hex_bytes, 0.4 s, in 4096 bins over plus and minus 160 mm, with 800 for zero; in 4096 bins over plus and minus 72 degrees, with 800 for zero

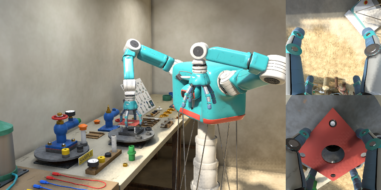R -79 488 1737, 1 100 -1, 93 -1 -37, 107, tips 0 -61 125, 60 0 124, 0 59 124, -60 0 124. L 227 277 1251, 0 100 0, -38 0 93, 126, tips 0 73 123, 73 0 123, 0 -73 123, -73 0 123. Base. Camera 605, 0 19 98, 100 2 0

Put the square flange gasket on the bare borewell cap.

7EF81397E8158007F245C8008008008007F38008008008008007F3800800800800800800800000800800800800800800800800800800800800800800800
